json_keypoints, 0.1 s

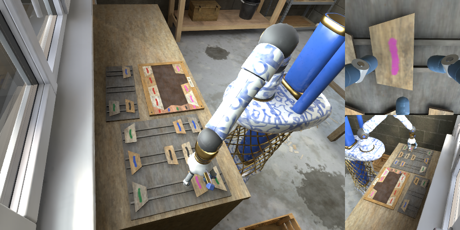R 462 302 36, 0 1 -100, 87 -50 -1, 65, tips 0 -41 147, 35 21 146, -34 20 146. Base. Camera 702 587 781, -23 -61 -76, -96 25 10
{"arm": {"points": [462.1, 301.7, 155.5, 424.9, 323.5, 35.8, 498.6, 281.4, 35.3], "thumb": [0.0, -41.4, 146.5], "index": [35.4, 20.8, 146.3], "middle": [-33.7, 19.6, 146.2]}, "base": [0.0, 0.0, 0.000]}

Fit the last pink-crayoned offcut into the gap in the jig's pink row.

{"arm": {"points": [457.1, 300.6, 151.7, 419.8, 322.6, 32.0, 493.8, 280.4, 31.5], "thumb": [0.0, -40.6, 147.1], "index": [34.7, 21.0, 146.5], "middle": [-33.6, 19.1, 146.3]}, "base": [0.0, 0.1, 0.000]}
